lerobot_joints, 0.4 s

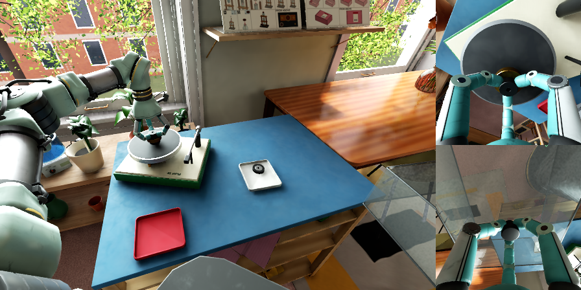R joints 126 60 -94 107 -119 142 86, 399 -332 302, 0 0 -100, 0 100 0, 15, tips 0 -13 144, 14 10 144, -13 10 145. L joints 102 59 -100 73 -121 112 -92, 531 482 126, 0 -1 -100, 37 -93 1, 24, tips 0 20 132, 17 -8 132, -17 -11 132. Torso joints 250. Base. Head 24 38. Camera 105 35 533, 72 32 -62, 41 -91 0
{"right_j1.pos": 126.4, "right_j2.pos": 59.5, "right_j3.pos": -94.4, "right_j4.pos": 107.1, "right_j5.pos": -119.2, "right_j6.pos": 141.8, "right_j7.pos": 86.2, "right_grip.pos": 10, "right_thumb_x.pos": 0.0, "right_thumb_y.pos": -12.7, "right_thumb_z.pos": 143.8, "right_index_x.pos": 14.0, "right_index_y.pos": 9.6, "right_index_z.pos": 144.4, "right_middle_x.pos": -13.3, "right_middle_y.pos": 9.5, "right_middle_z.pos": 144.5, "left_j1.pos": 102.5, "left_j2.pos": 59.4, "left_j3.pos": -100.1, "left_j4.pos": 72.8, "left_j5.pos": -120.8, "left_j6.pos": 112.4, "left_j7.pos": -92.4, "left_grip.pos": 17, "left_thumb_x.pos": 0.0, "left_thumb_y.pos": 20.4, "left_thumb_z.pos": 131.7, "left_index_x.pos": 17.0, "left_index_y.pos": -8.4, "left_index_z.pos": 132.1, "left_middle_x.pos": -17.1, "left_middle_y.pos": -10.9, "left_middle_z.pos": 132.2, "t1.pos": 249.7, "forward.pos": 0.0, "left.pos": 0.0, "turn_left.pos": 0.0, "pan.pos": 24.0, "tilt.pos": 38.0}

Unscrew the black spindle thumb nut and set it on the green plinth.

{"right_j1.pos": 126.7, "right_j2.pos": 59.5, "right_j3.pos": -94.5, "right_j4.pos": 107.0, "right_j5.pos": -119.2, "right_j6.pos": 142.1, "right_j7.pos": 86.0, "right_grip.pos": 30, "right_thumb_x.pos": 2.0, "right_thumb_y.pos": 17.3, "right_thumb_z.pos": 122.6, "right_index_x.pos": -31.9, "right_index_y.pos": -14.5, "right_index_z.pos": 81.6, "right_middle_x.pos": 33.2, "right_middle_y.pos": -14.2, "right_middle_z.pos": 88.5, "left_j1.pos": 102.5, "left_j2.pos": 59.5, "left_j3.pos": -99.9, "left_j4.pos": 73.2, "left_j5.pos": -121.1, "left_j6.pos": 112.7, "left_j7.pos": -89.6, "left_grip.pos": 6, "left_thumb_x.pos": 0.0, "left_thumb_y.pos": 5.3, "left_thumb_z.pos": 121.7, "left_index_x.pos": -4.9, "left_index_y.pos": 0.7, "left_index_z.pos": 115.1, "left_middle_x.pos": 2.1, "left_middle_y.pos": 3.9, "left_middle_z.pos": 115.2, "t1.pos": 249.9, "forward.pos": 0.0, "left.pos": 0.0, "turn_left.pos": 0.0, "pan.pos": 23.9, "tilt.pos": 38.0}
